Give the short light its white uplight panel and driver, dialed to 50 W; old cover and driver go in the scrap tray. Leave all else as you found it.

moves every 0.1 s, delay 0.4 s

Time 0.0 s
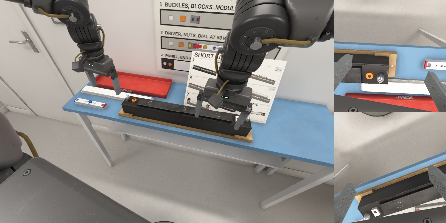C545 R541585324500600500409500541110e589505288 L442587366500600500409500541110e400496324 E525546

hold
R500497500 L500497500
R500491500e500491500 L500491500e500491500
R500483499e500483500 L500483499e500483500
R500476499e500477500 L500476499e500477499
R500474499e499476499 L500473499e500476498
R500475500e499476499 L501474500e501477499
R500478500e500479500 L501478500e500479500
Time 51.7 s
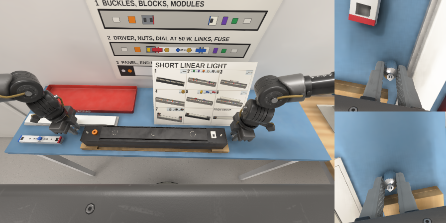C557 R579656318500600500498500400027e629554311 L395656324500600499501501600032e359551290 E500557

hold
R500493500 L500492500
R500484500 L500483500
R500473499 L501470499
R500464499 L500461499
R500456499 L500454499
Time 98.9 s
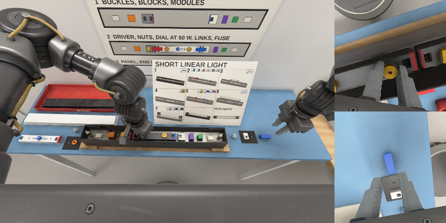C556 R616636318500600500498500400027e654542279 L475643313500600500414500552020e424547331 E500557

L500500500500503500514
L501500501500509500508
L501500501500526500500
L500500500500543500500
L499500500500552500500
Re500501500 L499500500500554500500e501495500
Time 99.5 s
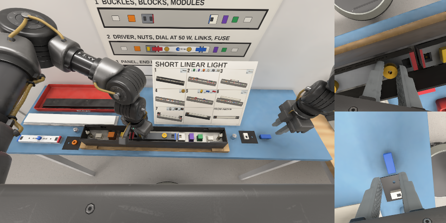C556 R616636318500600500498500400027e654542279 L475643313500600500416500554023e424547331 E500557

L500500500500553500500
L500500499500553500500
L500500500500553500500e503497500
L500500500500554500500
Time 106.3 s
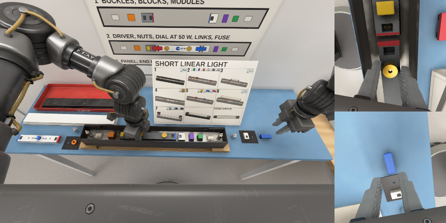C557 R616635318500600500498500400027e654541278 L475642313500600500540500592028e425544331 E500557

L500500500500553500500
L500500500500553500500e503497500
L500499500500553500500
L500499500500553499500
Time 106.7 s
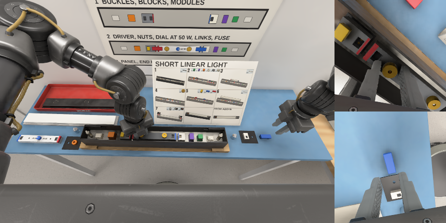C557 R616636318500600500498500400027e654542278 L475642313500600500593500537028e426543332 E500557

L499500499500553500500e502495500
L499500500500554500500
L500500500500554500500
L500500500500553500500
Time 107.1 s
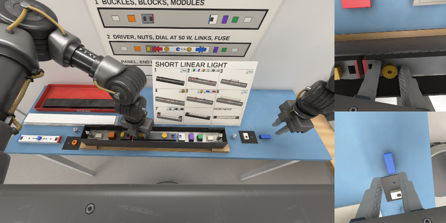C556 R616636318500600500498500400027e654542279 L475642313500600500592500461028e427542332 E500557

L500500500500553500500e503495500
L500500500500550500484
L500500500500529500500
L500500499499504500500
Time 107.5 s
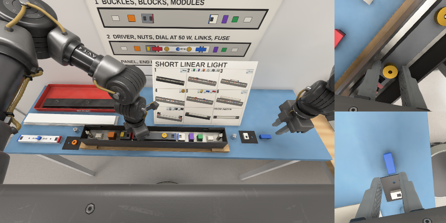C556 R616636318500600500498500400027e654542279 L475642313500600500538500408028e427540332 E500557

L500500500500477500500
L500500500500457500500
L500500500500448500500e498503500
L499500500500446500500
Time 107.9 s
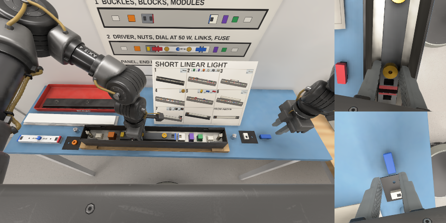C556 R616636318500600500498500400027e654542279 L475642313500600500485500401028e428539332 E500557

L499500500500447500500
L499500499500446500500e498501500
L499500499500446500500
L500500499500446500490
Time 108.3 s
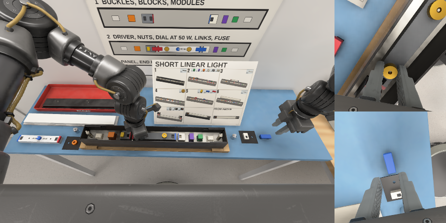C557 R616636318500600500498500400027e654542278 L475642313500600500544500410020e427540332 E500557

L500500499500446500500
L500500499500446500500
L500500499500446500500e499501500
L500500499500447500500
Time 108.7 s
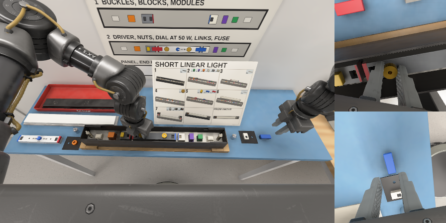C557 R616636318500600500498500400027e654542279 L475643313500600500594500467020e426541331 E500557

L500500499500446500500
L501500499500446500500
L501500499500447500500
Re500501500 L501500499500447500500e500502500
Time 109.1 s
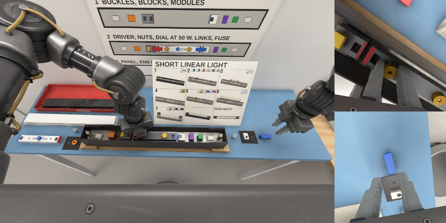C557 R616636318500600500498500400027e654541279 L475642313500600500590500543020e425543331 E500557

L501500499499446500500
L501500500499446500500
L501500500500446500500
Re500499500 L501500500500446500500e500502500
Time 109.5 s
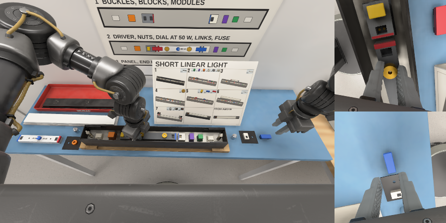C557 R616636318500600500498500400027e654542278 L475642313500600500525500597020e425545331 E500557

L501500500500446500500
L501500500500449500500
L501499500500468500500
L500498501500488499500
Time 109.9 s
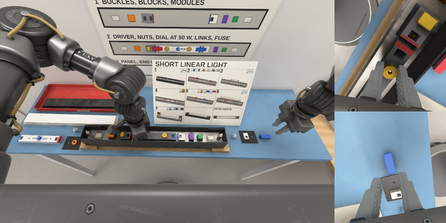C556 R616636318500600500498500400027e654542279 L475642313500600500458500591020e424546332 E500557

L500497501
hold
hold
hold
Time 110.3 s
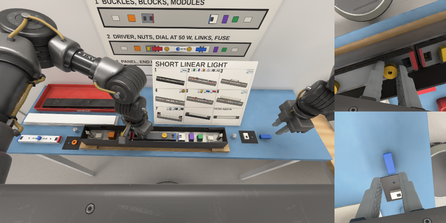C556 R616636318500600500498500400027e654541279 L475642313499600500415500553020e424547331 E500557

R500492500 L500495500
R498483500 L500488500
R490475500 L499482502501502500500
R479473499500500500505 L498481505500504500500e499480498
R464481499 L495487511500508500500
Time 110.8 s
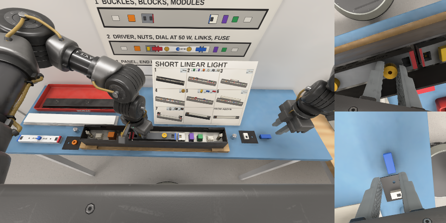C556 R616636318500600500498500400027e654541279 L475641313500600500415500552020e423547331 E500557

R452492498 L492493518500512500500
R446499498 L490498522500515500500
R445500499500500500500e467491546 L489500524500517500500
R447500498e464491545 L489501523500517500500
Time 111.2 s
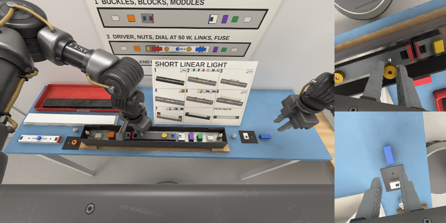C556 R611627318500600500498500400027e653538279 L475635314500600500416500555020e422541331 E500557

R447499498e458492545 L490500522500517500500
R446500497e453495544 L490500521501517500500
R446500497e450496541 L488502520501517500500
R446500498e448497537 L485506515500517500500
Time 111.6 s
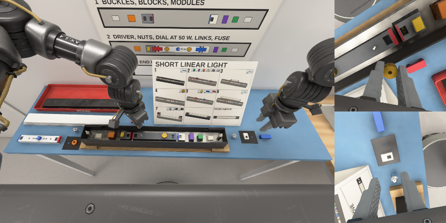C557 R591625317500600500498500400032e643534296 L471634322500600500429500571020e417538330 E500557

R446500499e446498533 L482510510500517500500
R446500498e444498529 L480511507500517500500
R447500497 L479512506501517500500
R447499497 L480512506501517500500
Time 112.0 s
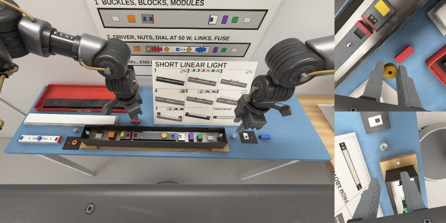C556 R568625316500600500498500400032e623532315 L467634332500600500449500586020e412538329 E500557

R447499498 L480512506500517500500
R447500498 L480515505500516500500
R447500498 L482518505500514500500
R447500498e445497503 L487522503500511500500
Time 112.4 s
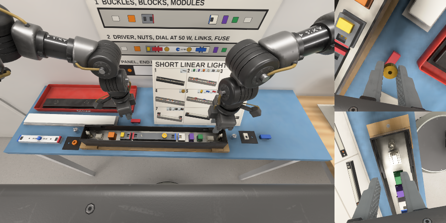C557 R546625315500600500498500400032e599531327 L459639335500600500472500596020e406540327 E500557

R448500498e444487498 L493525502500507500500
R453503498e450490496 L497525500
R460506498e459500496 L499521500
R474510499 L501515500
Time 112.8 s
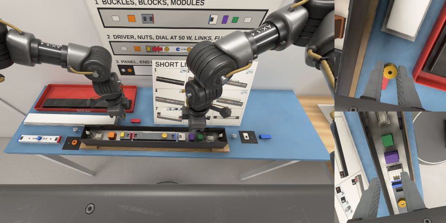C557 R523625314500600500498500400032e575532332 L450645337500600500495500600020e400544325 E500557

R487511500 L502511500500500500514
R496508500 L501505501500500500511
hold
L500500499
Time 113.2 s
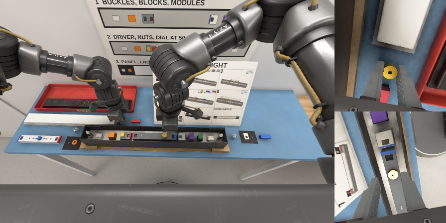C556 R503626313501600500498500400032e554529331 L448655338500600500501500600020e401550325 E500557

hold
hold
hold
R501505500
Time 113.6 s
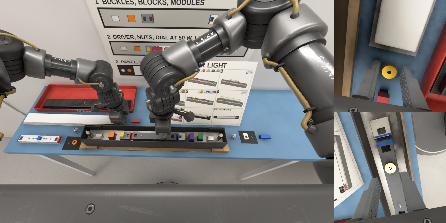C557 R499630313500600500498500400032e550532330 L448658338500600500502500600031e401553324 E500557

R500512500
R500519500
R500523500
R500522500
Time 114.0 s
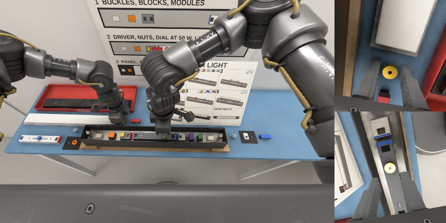C556 R500630313500600500498500400032e550532331 L449658338500600500501500600031e401553325 E500557

R500518500
R500513500
R500509500
R500505500
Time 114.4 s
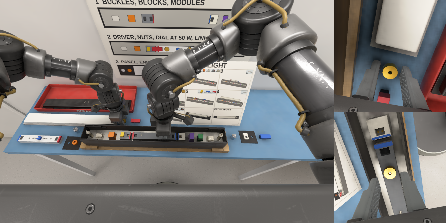C556 R500637313500600500498500400032e550538331 L449658338500600500501500600031e401553325 E500557

hold
hold
R500499499500500500480
hold
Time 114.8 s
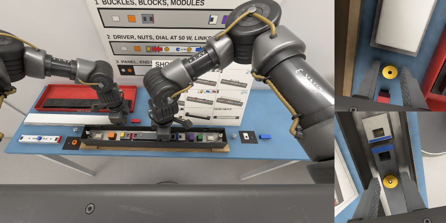C556 R500643313500600500498500400032e549543331 L449658338500600500501500600031e401553325 E500557

hold
R500500500
hold
hold
hold
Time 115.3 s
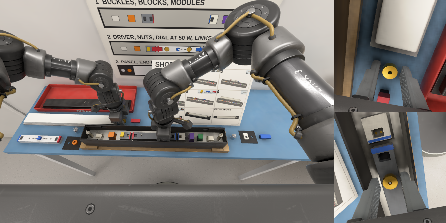C556 R500643313500600500498500400031e549544331 L449658338500600500501500600031e401553325 E500557

hold
R500500500500477500500e497494499
R500500500500454500500
R500500500500444500500
R500500500500444500500e494488498
R500500500500443500500
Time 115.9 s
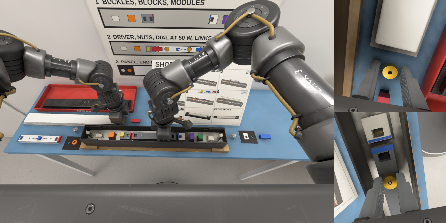C556 R500643313500600500501500400020e549544331 L449658338500600500501500600031e401553325 E500557

R500500500500443500500
R500500500500443500500
R500500500500443500500e498498499
R500500500500443500500
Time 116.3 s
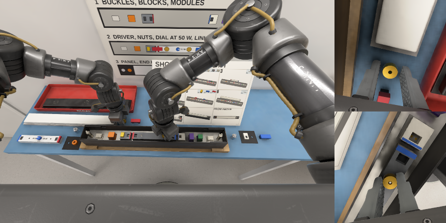C556 R500643313500600500573500431020e547539331 L448658338500600500501500600031e401553325 E500557

R500500500500444500500
R500500500500444500500e500502500
R500500500500444500500
R500500500500443500500
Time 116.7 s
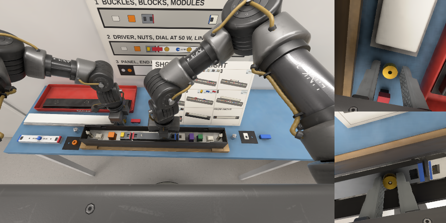C556 R500643313500600500600500507020e545536330 L449658338500600500501500600031e401553325 E500557

R499500500500443500500e499502500
R499500500500443500500
R499500500500443500500e500501500
R499501500500443501500e503504501
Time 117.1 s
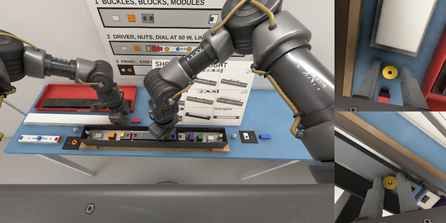C557 R500643313500600500563500578020e545535330 L448658338500600500501500600031e401553325 E500557

R499501500500443501500
R499501500500443500500e499498500
R500501500500443500500e502503501
R500501500500443500500
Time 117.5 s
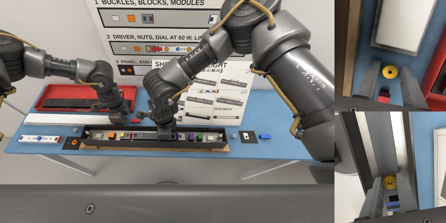C556 R500642313501600500486500599020e544535330 L448658338500600500501500600031e401552325 E500557

R500501500500443500500
R500501500500443500500
R500501500500447500500
R500501500500466500500
